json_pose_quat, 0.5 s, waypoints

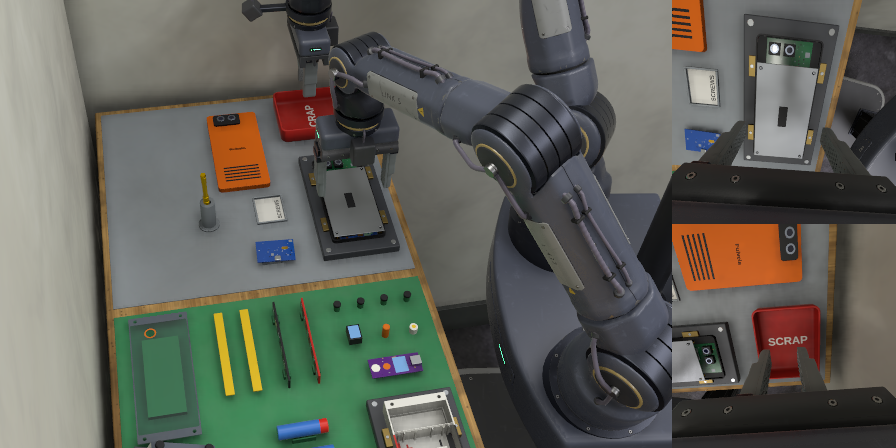R 458 -359 90, 0 0 -100, 17 -99 0, 30. L 394 -149 71, -1 0 -100, -99 -17 1, 88. Base. Camera 512 827 1069, -7 -67 -74, -100 5 4
{"right": {"position": [0.458, -0.359, 0.090], "rotation": [0.002, -0.997, -0.083, 0.000], "gripper": 0.030}, "left": {"position": [0.394, -0.149, 0.071], "rotation": [0.002, 0.765, -0.644, -0.003], "gripper": 0.088}, "base": [0.000, 0.000, 0.000]}

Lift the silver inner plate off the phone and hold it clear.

{"right": {"position": [0.459, -0.358, 0.091], "rotation": [0.002, -0.997, -0.081, 0.001]}, "left": {"position": [0.396, -0.153, 0.067], "rotation": [0.000, 0.762, -0.648, 0.000]}}
